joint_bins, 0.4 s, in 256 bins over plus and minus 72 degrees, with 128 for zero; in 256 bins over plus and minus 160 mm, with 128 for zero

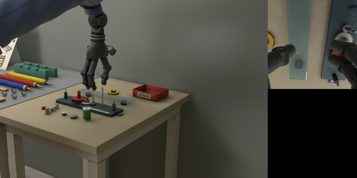R joints 122 23 -120 102 -68 25 -24, 768 -85 83, -1 0 -100, -99 -17 1, 63, tips 0 -44 176, 15 42 178, -15 42 178. Torso joints 548. Base. Camera -244 -1187 506, 72 64 -29, 67 -74 2

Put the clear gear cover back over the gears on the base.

124 127 125 121 131 127 124 107 128 128 128 128 128 128 128 128 128 128 128 128 128
